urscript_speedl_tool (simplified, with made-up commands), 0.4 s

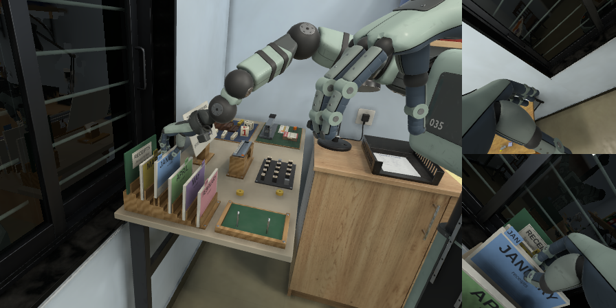R -143 332 722, -25 97 6, -93 -26 26, 2, tips 13 31 104, 18 45 105, 3 46 105, -10 47 102. L 132 70 253, 0 100 0, 99 0 15, 81, tips 13 10 103, 18 -89 104, 3 -89 105, -11 -90 102. Base. Camera 1315, 3 40 92, 100 -8 0

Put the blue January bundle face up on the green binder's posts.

right: speedl(in_tool([0.000, 0.049, -0.186, 0.00, 0.00, 0.00]), a=5)
right: rq_move(255)
right: set_thumb([0.000, 0.000, 0.000])
right: set_index([0.000, 0.000, 0.000])
right: set_middle([0.000, 0.000, 0.000])
right: set_ring([0.000, 0.000, 0.000])
left: speedl(in_tool([0.000, 0.001, 0.000, 0.00, 0.00, 0.00]), a=5)
left: rq_move(0)
left: set_thumb([0.000, 0.000, 0.000])
left: set_index([0.000, 0.000, 0.000])
left: set_middle([0.000, 0.000, 0.000])
left: set_ring([0.000, 0.000, 0.000])
set_base([0.000, 0.000, 0.000])
